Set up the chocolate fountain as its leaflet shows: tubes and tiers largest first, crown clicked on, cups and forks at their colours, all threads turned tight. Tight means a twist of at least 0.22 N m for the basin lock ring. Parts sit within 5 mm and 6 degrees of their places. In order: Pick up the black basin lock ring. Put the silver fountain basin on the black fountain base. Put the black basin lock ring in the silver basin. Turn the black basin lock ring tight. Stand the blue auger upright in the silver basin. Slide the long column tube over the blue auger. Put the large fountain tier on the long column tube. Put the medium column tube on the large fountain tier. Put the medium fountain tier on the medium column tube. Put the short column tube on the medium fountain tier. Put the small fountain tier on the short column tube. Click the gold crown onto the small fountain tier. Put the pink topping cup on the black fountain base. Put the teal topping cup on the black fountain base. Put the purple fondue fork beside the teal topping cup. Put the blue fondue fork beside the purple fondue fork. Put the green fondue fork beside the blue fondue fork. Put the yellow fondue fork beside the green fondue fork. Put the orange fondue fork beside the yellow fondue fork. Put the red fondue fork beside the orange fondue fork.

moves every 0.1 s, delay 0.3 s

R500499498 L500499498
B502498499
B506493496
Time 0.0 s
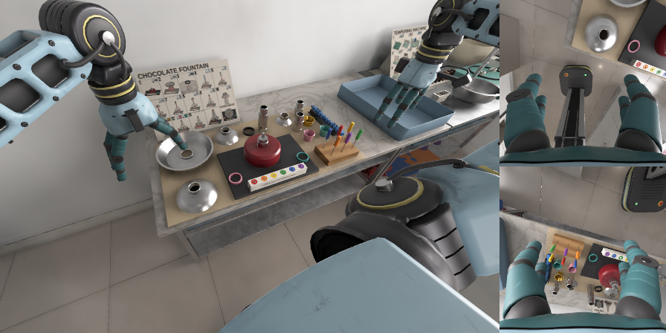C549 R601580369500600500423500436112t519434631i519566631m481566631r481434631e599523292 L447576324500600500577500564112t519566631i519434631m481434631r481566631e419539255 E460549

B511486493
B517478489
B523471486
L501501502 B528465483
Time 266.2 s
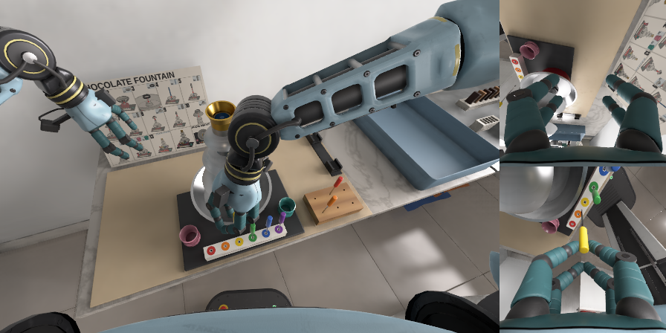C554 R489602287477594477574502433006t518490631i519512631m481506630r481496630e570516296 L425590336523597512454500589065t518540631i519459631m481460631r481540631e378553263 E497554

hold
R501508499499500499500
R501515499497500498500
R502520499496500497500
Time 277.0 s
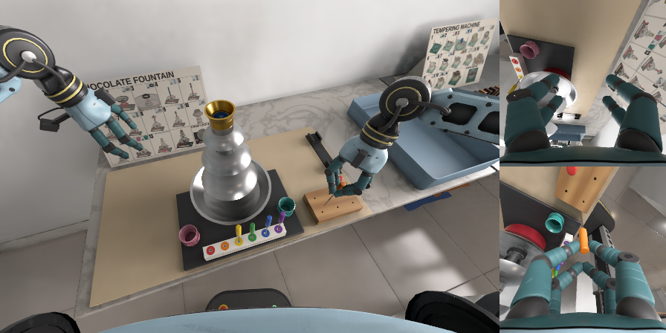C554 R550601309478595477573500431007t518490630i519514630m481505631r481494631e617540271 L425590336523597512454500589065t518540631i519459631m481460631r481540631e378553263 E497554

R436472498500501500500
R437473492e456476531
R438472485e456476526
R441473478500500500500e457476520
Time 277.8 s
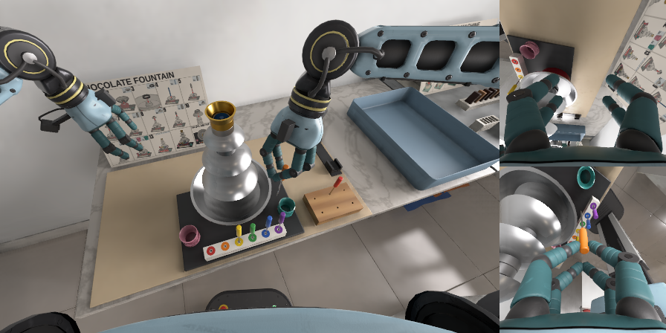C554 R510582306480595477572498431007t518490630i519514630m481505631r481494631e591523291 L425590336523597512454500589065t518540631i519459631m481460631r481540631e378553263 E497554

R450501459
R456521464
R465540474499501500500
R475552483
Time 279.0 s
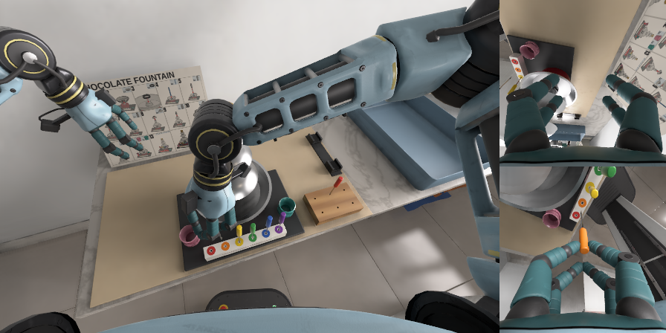C554 R478602284481595476572497431007t518490630i519514630m481505631r481494631e560524301 L425590336523597512454500589065t518540631i519459631m481460631r481540631e378553263 E497554

hold
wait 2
R503507499
R505514498
R505518498499500500500
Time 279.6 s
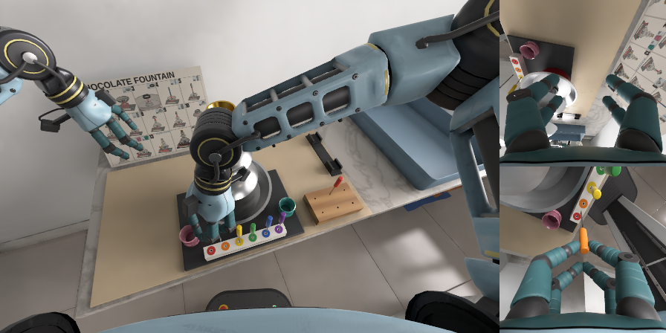C554 R478603285481595476572497431007t518490630i519514630m481505631r481494631e560524301 L425590336523597512454500589065t518540631i519459631m481460631r481540631e378553263 E497554

R505518498
R504516499
R503513499
R502508499
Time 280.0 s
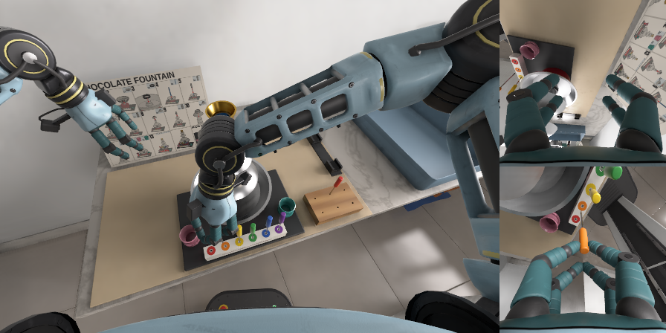C554 R479608284481595475572496431007t518490630i519514630m481505631r481494631e560526302 L425590336523597512454500589065t518540631i519459631m481460631r481540631e378553263 E497554

R501504499
hold
hold
hold
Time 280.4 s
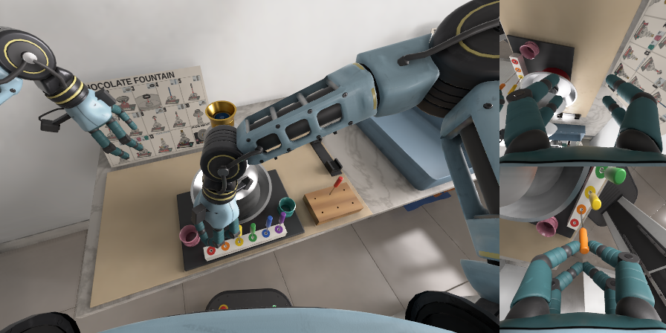C554 R480611284481595475572496431007t518490630i519514630m481505631r481494631e560528302 L425590336523597512454500589065t518540631i519459631m481460631r481540631e378553263 E497554

hold
R502500498
R502501498
R502502498
R501502499
R501502499
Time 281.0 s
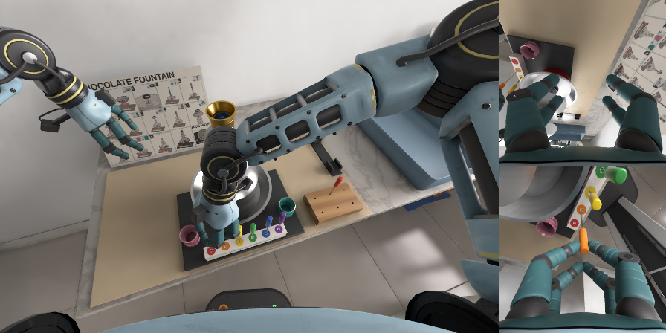C554 R480612284481595475572496431007t518490630i519514630m481505631r481494631e560528302 L425590336523597512454500589065t518540631i519459631m481460631r481540631e378553263 E497554

R501502499
R501503499
R501503499
R501504499
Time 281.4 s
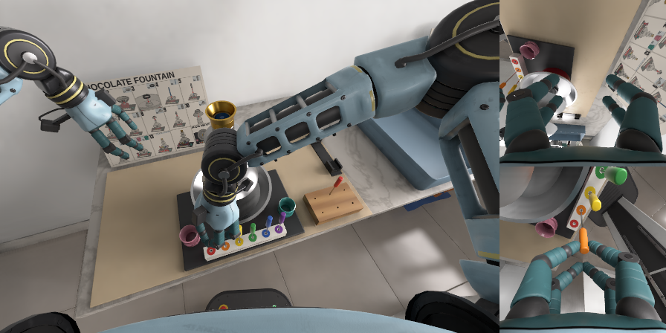C554 R480613284481595475572496431007t518490630i519514630m481505631r481494631e559528303 L425590336523597512454500589065t518540631i519459631m481460631r481540631e378553263 E497554

R501505499
R501506499
R501507499
R501507499
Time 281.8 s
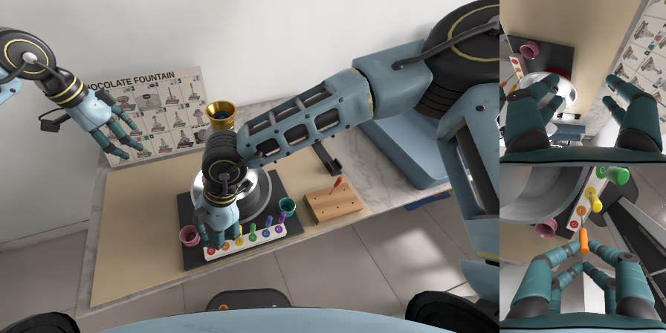C554 R480614284481595475572496431007t518490630i519514630m481505631r481494631e559529303 L425590336523597512454500589065t518540631i519459631m481460631r481540631e378553263 E497554

R501507499
R502507499
R502507499
R501507499
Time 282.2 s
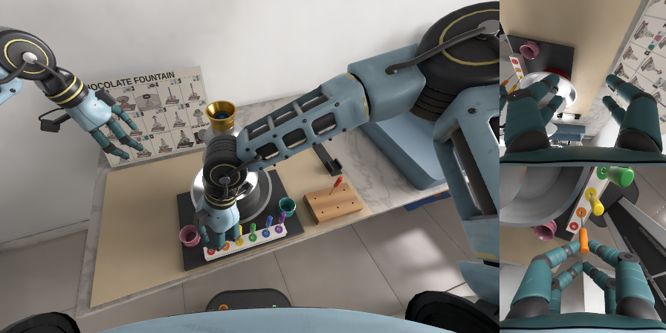C554 R480617284481595475572496431007t518490630i519514630m481505631r481494631e558530303 L425590336523597512454500589065t518540631i519459631m481460631r481540631e378553263 E497554

R501507499
R501507499
R501507499
R501506499
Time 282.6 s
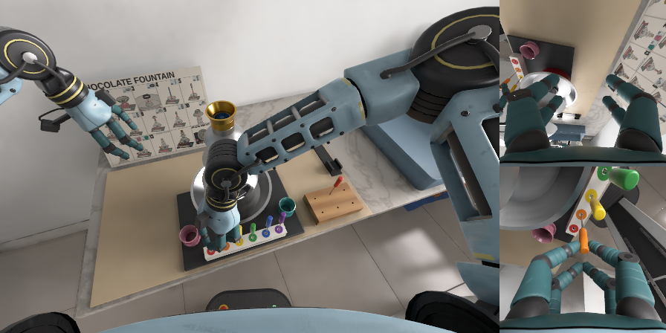C554 R480619284481595475572496431007t518490630i519514630m481505631r481494631e558531304 L425590336523597512454500589065t518540631i519459631m481460631r481540631e378553263 E497554

R501504499
hold
hold
Rt500507497i500486494m500487493r500513493
